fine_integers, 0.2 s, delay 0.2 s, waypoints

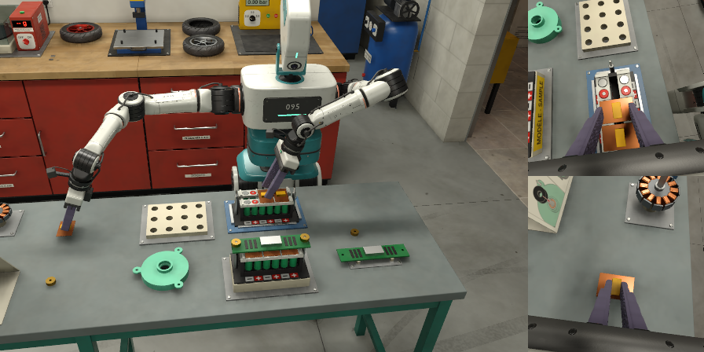R 375 -762 41, 0 -39 -92, -100 1 0, 17. L 346 -109 112, 0 -39 -92, -100 -1 0, 50. Base. Camera 1621 -345 1094, -80 14 -58, 14 99 4
37523,-76245,4056,19941,-20100,4072,1692,34554,-10892,11183,20104,-19926,4060,4988,0,0,0

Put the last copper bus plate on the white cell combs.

37670,-75269,7866,19842,-20164,4051,944,35695,-9126,13121,19998,-20046,4051,4988,-2,-2,3
